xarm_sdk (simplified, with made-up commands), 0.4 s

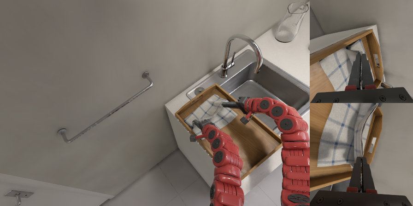R 633 -441 1018, 72 24 -65, 62 19 76, 2. L 656 -269 1000, 72 -9 -69, 67 -18 72, 3. Camera 339 -16 1924, 51 -14 -85, -56 -81 -20
right.set_servo_cartesian([632.5, -440.5, 1018.1, 130.3, -0.5, 107.8])
right.set_gripper_position(24)
left.set_servo_cartesian([656.1, -269.4, 999.9, 134.0, -3.7, 79.2])
left.set_gripper_position(27)

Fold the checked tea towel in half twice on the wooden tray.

right.set_servo_cartesian([601.5, -442.1, 977.6, 133.9, -1.5, 107.9])
right.set_gripper_position(0)
left.set_servo_cartesian([619.8, -270.9, 972.4, 136.4, -4.7, 80.2])
left.set_gripper_position(1)
